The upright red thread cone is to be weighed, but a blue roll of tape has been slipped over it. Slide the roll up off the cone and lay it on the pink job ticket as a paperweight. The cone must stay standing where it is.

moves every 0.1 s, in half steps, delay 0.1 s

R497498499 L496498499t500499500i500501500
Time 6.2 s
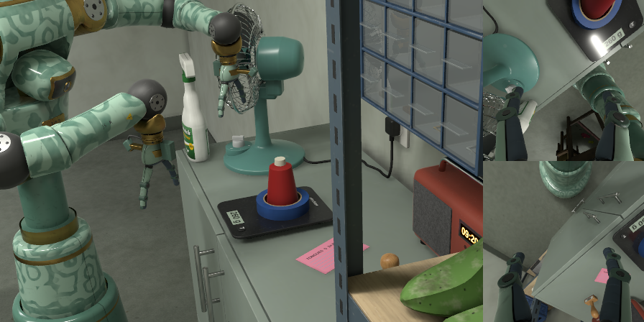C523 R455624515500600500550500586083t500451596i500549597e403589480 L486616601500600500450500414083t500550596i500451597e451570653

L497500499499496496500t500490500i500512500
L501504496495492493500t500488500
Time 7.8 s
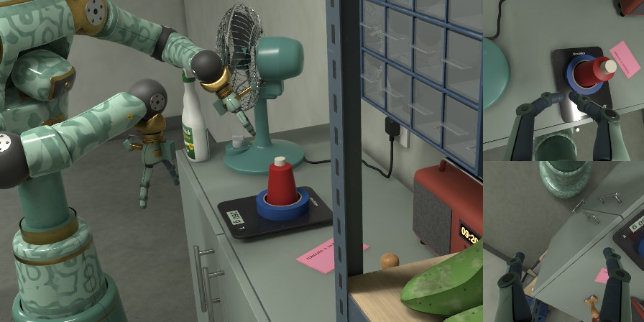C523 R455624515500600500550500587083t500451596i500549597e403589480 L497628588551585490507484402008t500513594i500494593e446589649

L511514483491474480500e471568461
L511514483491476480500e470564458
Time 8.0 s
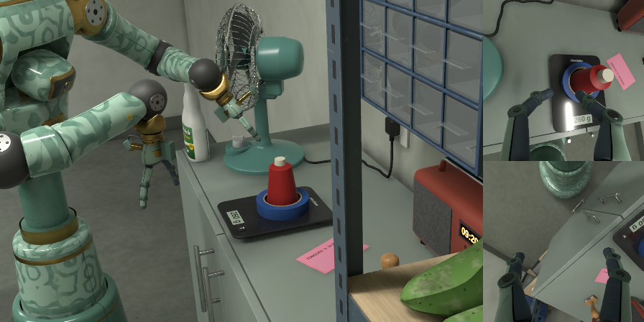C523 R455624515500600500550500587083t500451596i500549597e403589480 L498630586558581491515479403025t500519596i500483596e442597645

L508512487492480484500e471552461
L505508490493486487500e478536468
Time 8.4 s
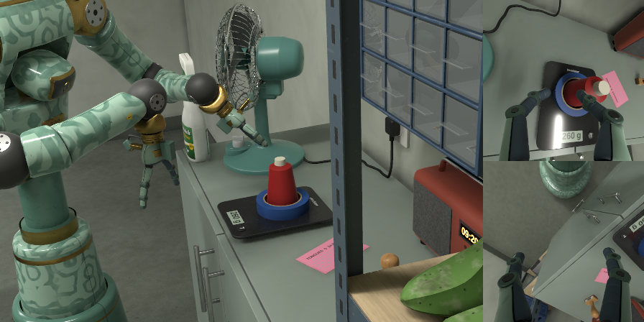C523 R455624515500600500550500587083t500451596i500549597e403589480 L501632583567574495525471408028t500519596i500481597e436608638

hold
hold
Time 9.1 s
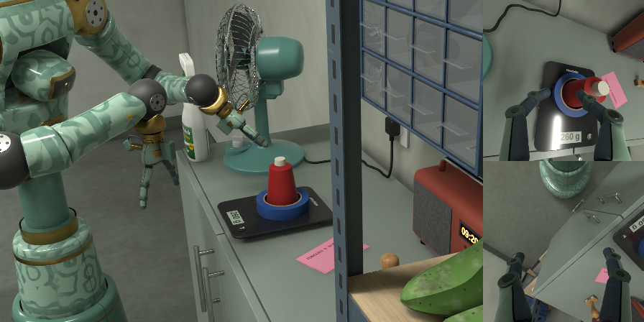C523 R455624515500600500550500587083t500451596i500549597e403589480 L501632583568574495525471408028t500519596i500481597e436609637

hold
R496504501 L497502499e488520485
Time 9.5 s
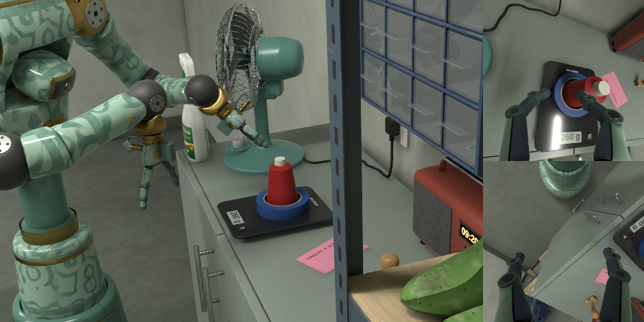C523 R455625515500600500550500586083t500450596i500549597e403590480 L501633583568574495525471408028t500519596i500481597e434611636

R497544499e501550502 L496544501e451590434
R497552499e499554503 L498552501e452586430
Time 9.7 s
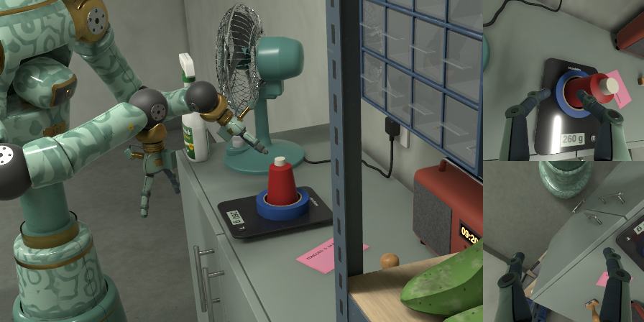C523 R455630515500600500550500587083t500450596i500549597e403594480 L500638583568574495525471408028t500519596i500481597e429619630

R498548501e499552503 L498548501e463572437
R498542501e501548502 L498542501e472562446
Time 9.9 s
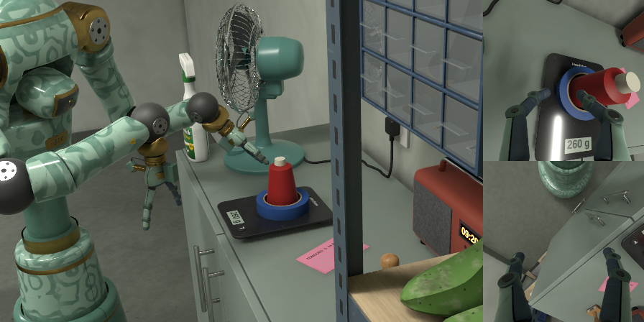C523 R455636515500600500550500587083t500450596i500549597e403600480 L500644583567574495526471408028t500519596i500481597e424629622

R498540501e503546501 L498540501e479556448
R498538501e502544499 L497538499e481554447
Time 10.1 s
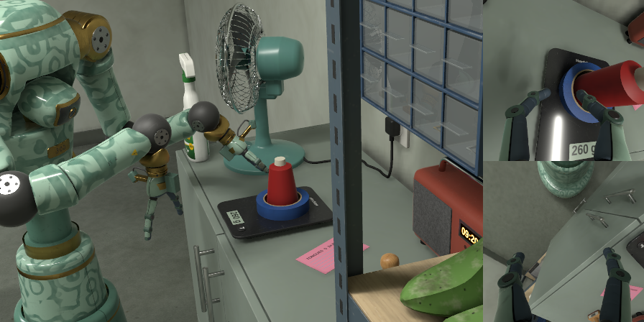C523 R455641515500600500550500587083t500450596i500549597e403606480 L500649583568574495525471408028t500519596i500481597e420636617

R498536501e502544499 L497536499e481552441
R497534499e502544499 L498532501e483548434
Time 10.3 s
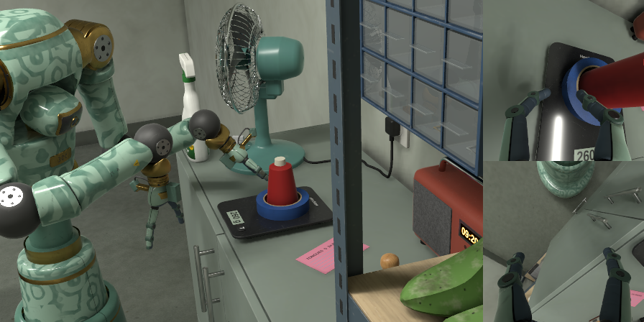C523 R455645515500600500550500587083t500450596i500549597e403611480 L500653583568574495525471408028t500519596i500481597e418642611

R498524501e504540499 L498522501e488544430
R498508501 L498510501e490522436
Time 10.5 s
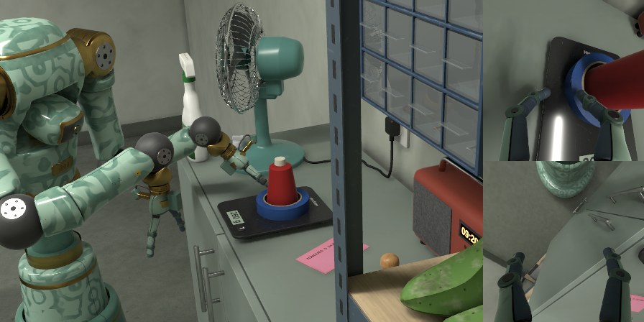C523 R455649515500600500550500587083t500450596i500549597e403616480 L500657583568574495525471408028t500519596i500481597e415647604

Le495504462
hold
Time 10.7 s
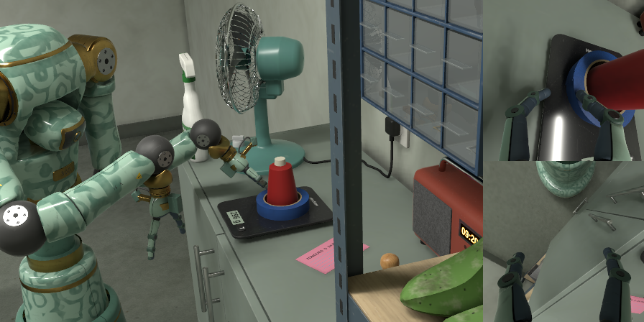C523 R455649515500600500550500587083t500450596i500549597e403619480 L500657583568574495525471408028t500519596i500481597e414651596

hold
hold
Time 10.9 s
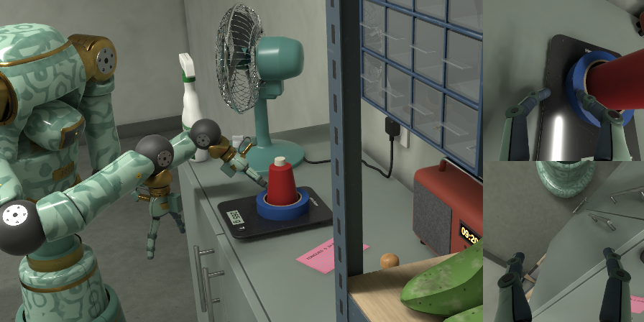C523 R455649515500600500550500587083t500450596i500549597e403618480 L500657583568573495525471408028t500520596i500481597e414650595

L496484501
L492466501500498500500
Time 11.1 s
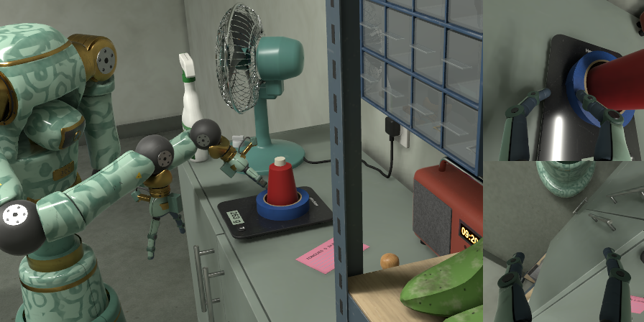C523 R455649515500600500550500587083t500450596i500549597e403618480 L500657583568574495525471408028t500520596i500481597e414650595

L490462501
L492468501
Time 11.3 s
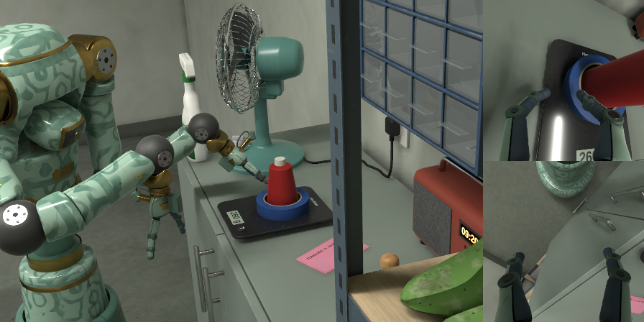C523 R455649515500600500550500587083t500450596i500549597e403618480 L500653583568574496526471408028t500520596i500481597e415650594

L494480500
hold
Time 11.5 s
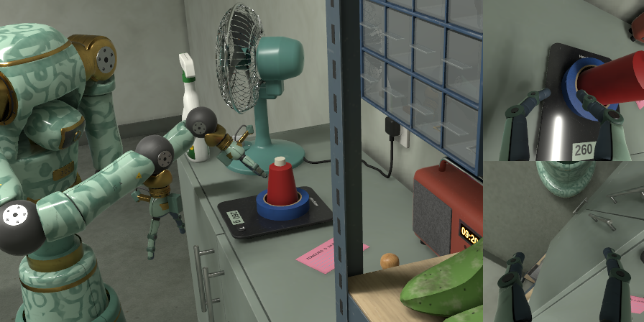C523 R455649515500600500550500587083t500450596i500549597e403618480 L499650583568574496526471408028t500520596i500481597e416650594

hold
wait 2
L510512499
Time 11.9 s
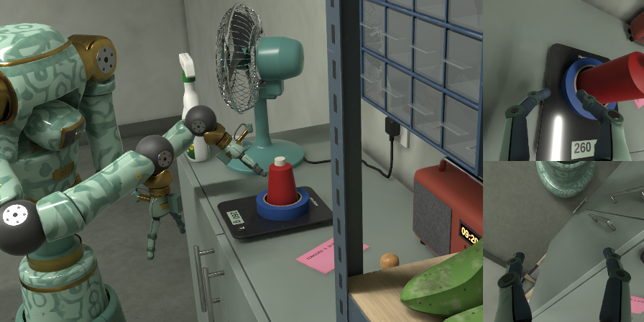C523 R455649515500600500550500587083t500450596i500549597e403618480 L499649583568574496526471408028t500520596i500481597e416650593

L521524495
L525526493
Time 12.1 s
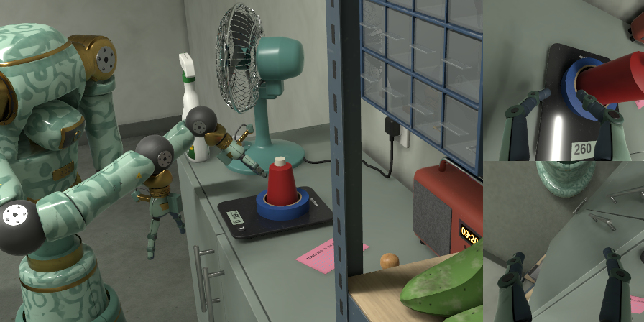C523 R455649515500600500550500587083t500450596i500549597e403618480 L500650583568574496526471408028t500520596i500481597e416650593

L521526495
L513522495
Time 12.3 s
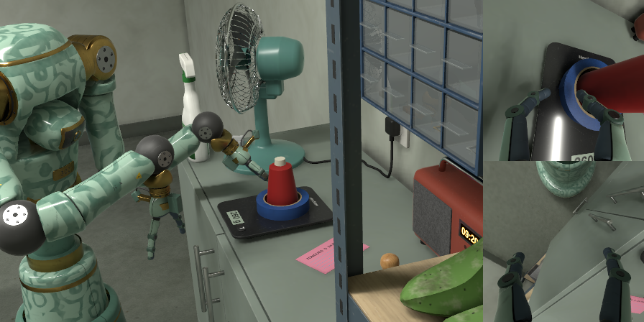C523 R455649515500600500550500587083t500450596i500549597e403618480 L503654582568574496526471408028t500520596i500481597e418650593

L508520497
L502518499e498500507
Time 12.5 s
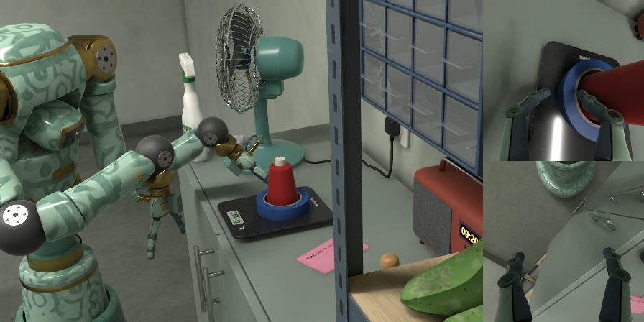C523 R455649515500600500550500587083t500450596i500549597e403618480 L505656582568574496526471408028t500520596i500481597e418650593

L498516501t500495500i500505500e496500508
L498512501t500499500e497502503
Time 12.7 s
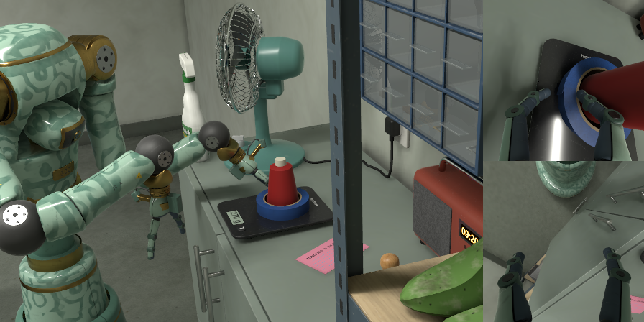C523 R455649515500600500550500587083t500450596i500549597e403618480 L505658581568573496526471408028t500520596i500481597e418650593

L498506501
Lt500501500i500505500
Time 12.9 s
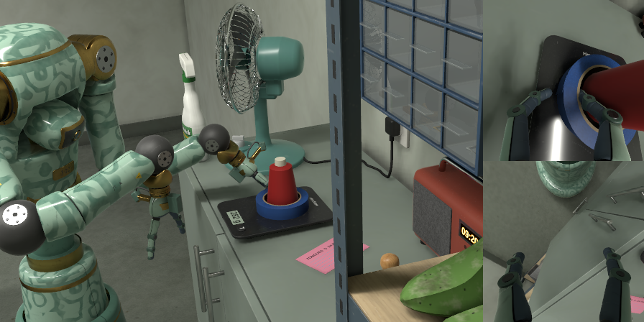C523 R455649515500600500550500587083t500450596i500549597e403618480 L505660581568573496526471408024t500518597i500483597e417650594

Li500505500
hold
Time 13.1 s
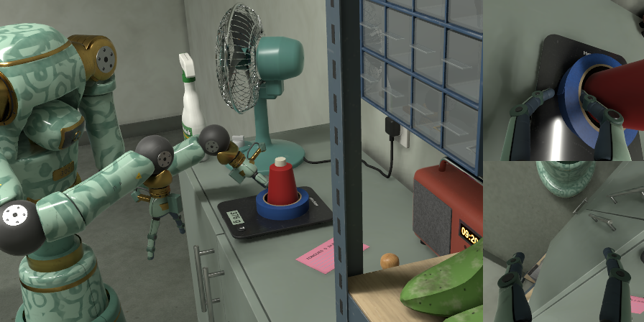C523 R455649515500600500550500587083t500450596i500549597e403618480 L505660581568573496526471408023t500520596i500486597e417650594

Li500505500
Li500505500
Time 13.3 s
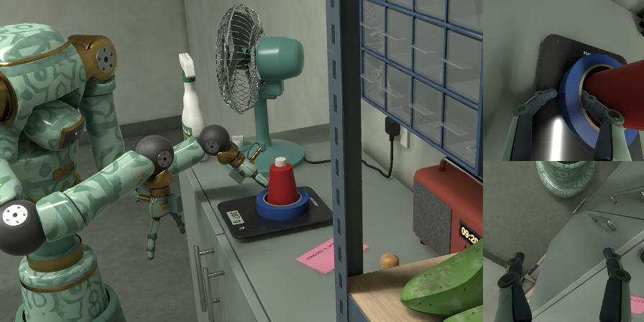C523 R455649515500600500550500587083t500450596i500549597e403618480 L505660581568573496526471408021t500520597i500489597e417650594

Li500505500
Li500505500
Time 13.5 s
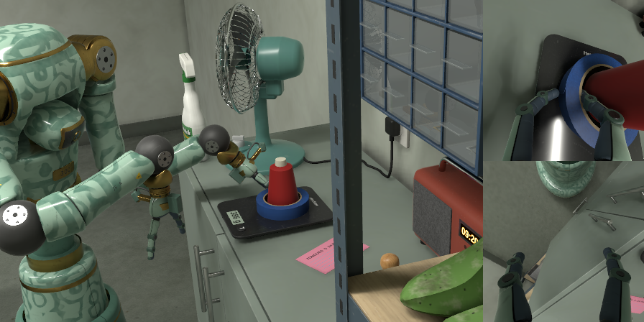C523 R455649515500600500550500587083t500450596i500549597e403618480 L505660581568573496526471408018t500520597i500491597e417650594

Li500505500
Li500505500
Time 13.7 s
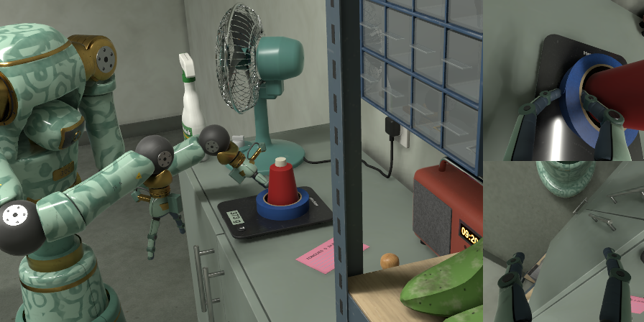C523 R455649515500600500550500587083t500450596i500549597e403618480 L505660581568573496526471408016t500520597i500493597e417650594

Lt500493498i500507496
L500490500t500486496i500515491
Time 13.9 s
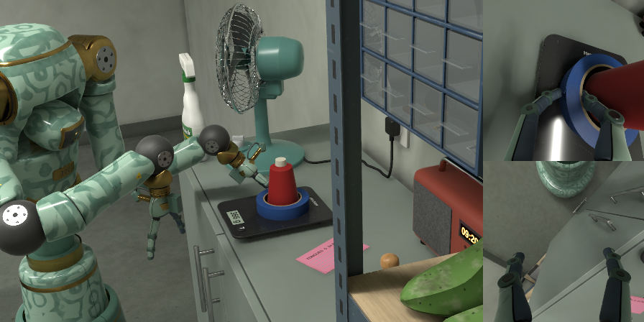C523 R455649515500600500550500587083t500450596i500549597e403618480 L505660581568573496526471408015t500521597i500495597e417650594

L500476500t500480492i500522484
L498454501t500482493
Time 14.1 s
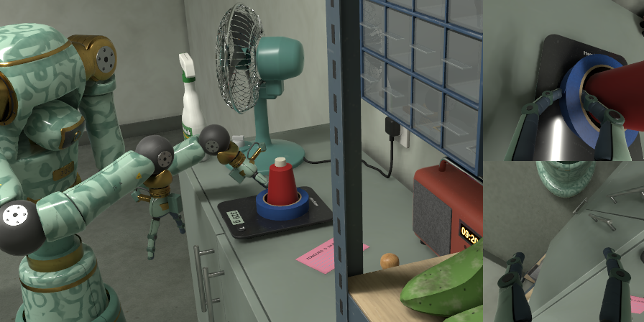C523 R455649515500600500550500587083t500450596i500549597e403618480 L505660581568574496526471408014t500520596i500495597e418650594

L496434501t500482493i500523484
L498420501499500498500t500483494
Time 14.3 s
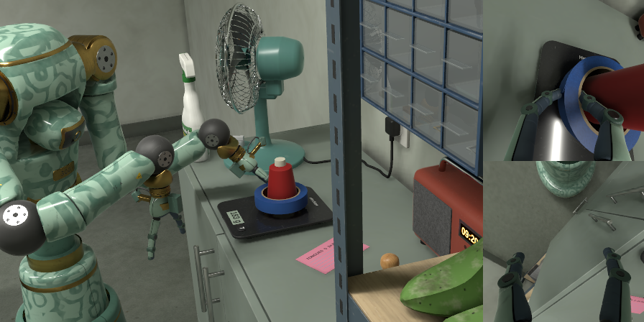C523 R455649515500600500550500587083t500450596i500549597e403618480 L505655581568574496526471408012t500518596i500495597e419650593

L498412501e552488490
L499408498
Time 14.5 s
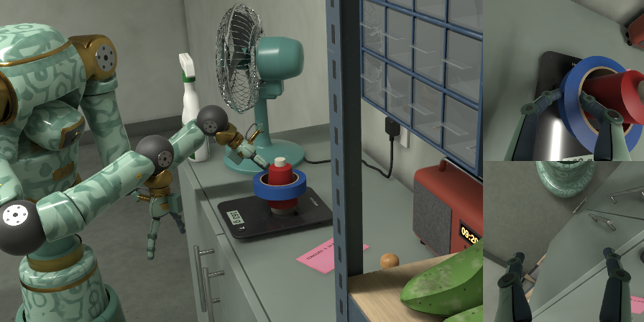C523 R455649515500600500550500587083t500450596i500549597e403618480 L505647581568573496526471408012t500518596i500495597e423649591

L504410492
L516432467
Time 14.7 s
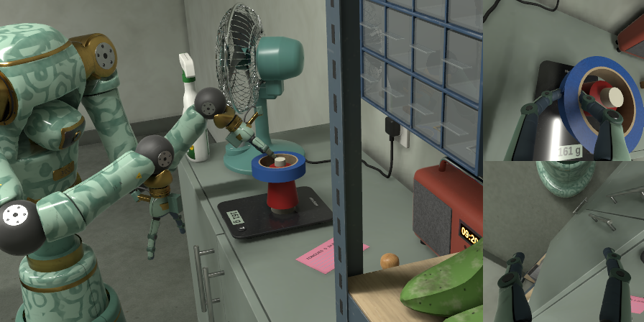C523 R455649515500600500550500587083t500450596i500549597e403618480 L505637581568573496526471408012t500518596i500495597e430647590

L531460438
L542484420e538472459
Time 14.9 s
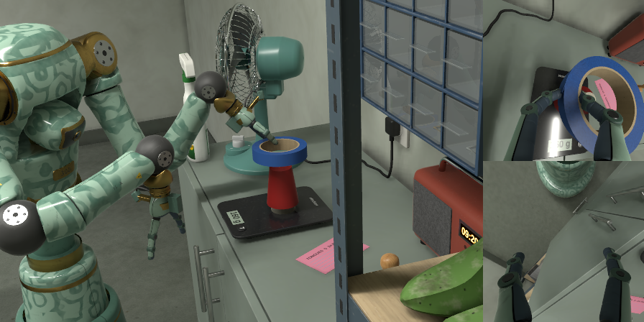C523 R455649515500600500550500587083t500450596i500549597e403618480 L507629578568573496526471408012t500518596i500495597e436644586

L546502414e531472461
L545522416
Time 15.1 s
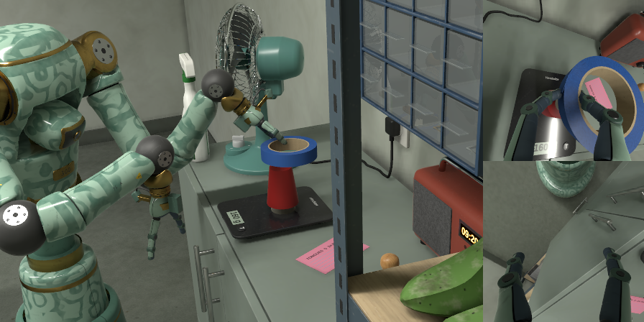C523 R455649515500600500550500587083t500450596i500549597e403618480 L512627569568573496526471408012t500518596i500495597e441641582

L542538420
L536556428
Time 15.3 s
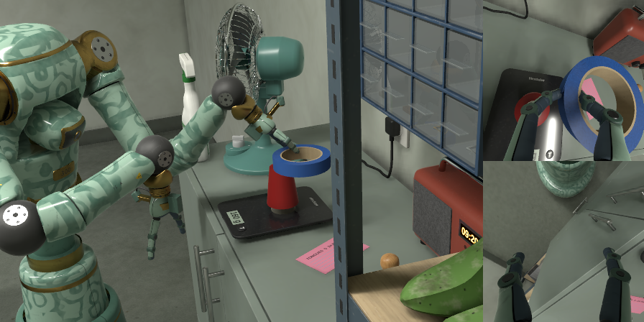C523 R455649515500600500550500587083t500450596i500549597e403618480 L517629559568573496526471408012t500518596i500495597e443639578

L531570438
L526572446
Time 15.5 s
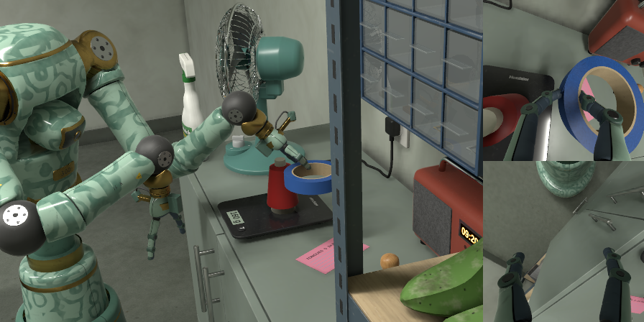C523 R455649515500600500550500587083t500450596i500549597e403618480 L522635551568573496526471408012t500518596i500495597e443637574

L522568454
L517556464
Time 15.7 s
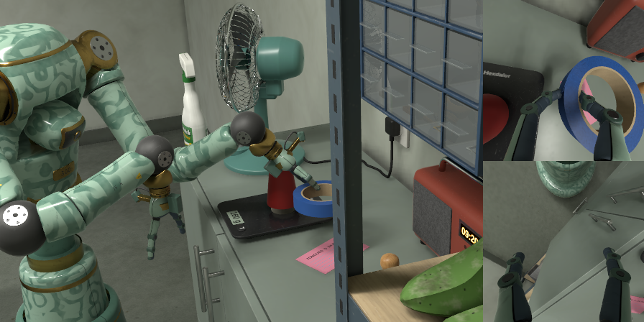C523 R455649515500600500550500587083t500450596i500549597e403618480 L525644545568573496526471408012t500518596i500495597e443636573

L512540474
L506522487
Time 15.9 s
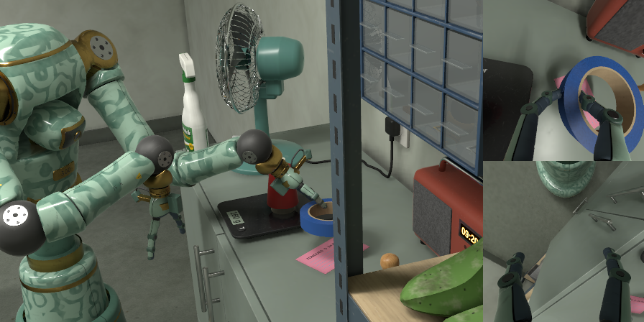C523 R455649515500600500550500587083t500450596i500549597e403618480 L527650540568573496526471408012t500518596i500495597e444635571

L501506497
hold
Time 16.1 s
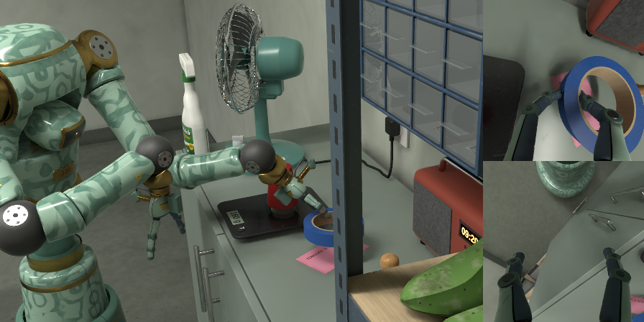C523 R455649515500600500550500587083t500450596i500549597e403618480 L528654538568573496526471408012t500518596i500495597e444635571

hold
hold
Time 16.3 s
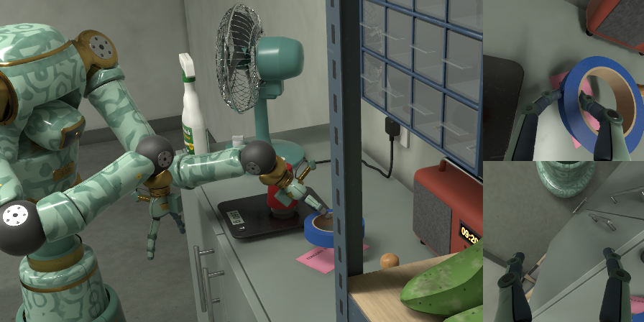C523 R455649515500600500550500587083t500450596i500549597e403618480 L528654538568573496526471408012t500518596i500495597e444635571

L499498503
hold
L499496504e508498506
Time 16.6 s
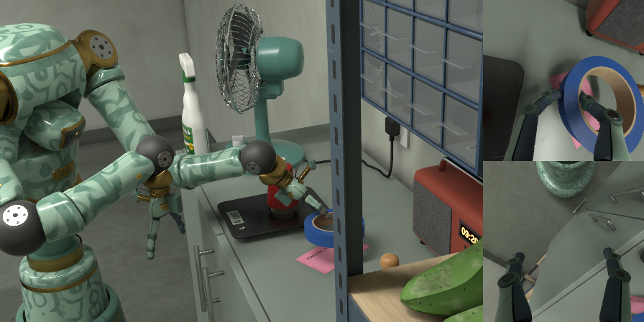C523 R455649515500600500550500587083t500450596i500549597e403618480 L528654538568573496526471408012t500518596i500495597e444635571

hold
hold
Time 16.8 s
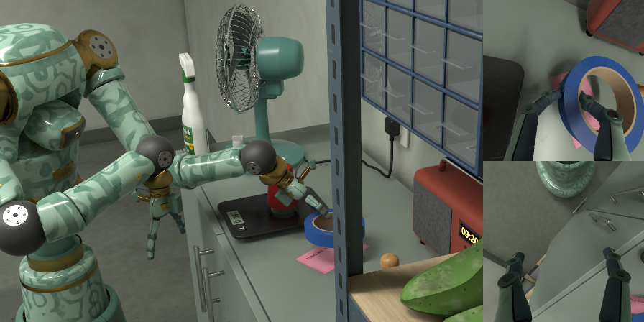C523 R455649515500600500550500587083t500450596i500549597e403618480 L528654539568573496526471408012t500518596i500495597e445635571

L500518500502500499500
L503536501506500500500
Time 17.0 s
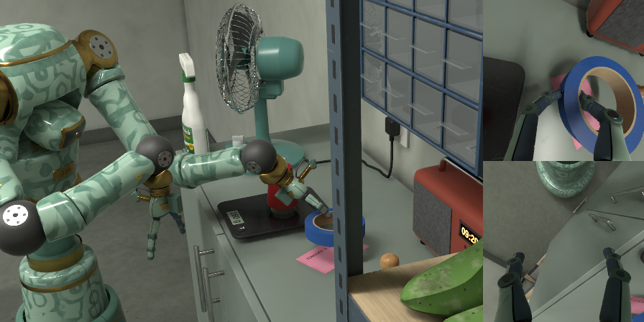C523 R455649515500600500550500587083t500450596i500549597e403618480 L528654539568573496526471408012t500518596i500495597e445635572

L503536503
L503528503504500499500
